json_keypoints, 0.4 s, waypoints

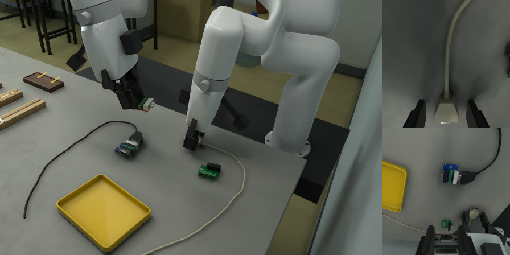R 406 72 967, -10 30 -95, -95 -31 0, 30. L 283 160 831, 3 -15 -99, 97 23 0, 53. Camera 819 479 1297, -69 -43 -58, -56 83 5
{"right": {"points": [417.3, 35.0, 1080.8, 429.2, 79.3, 967.1, 382.0, 63.9, 967.0]}, "left": {"points": [279.0, 178.4, 949.1, 318.1, 168.6, 830.4, 247.4, 151.7, 830.7]}}

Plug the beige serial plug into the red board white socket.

{"right": {"points": [417.5, 34.9, 1080.8, 415.4, 74.6, 967.1, 396.4, 68.4, 967.1]}, "left": {"points": [277.8, 178.2, 946.1, 298.5, 163.9, 827.6, 266.7, 156.3, 827.5]}}
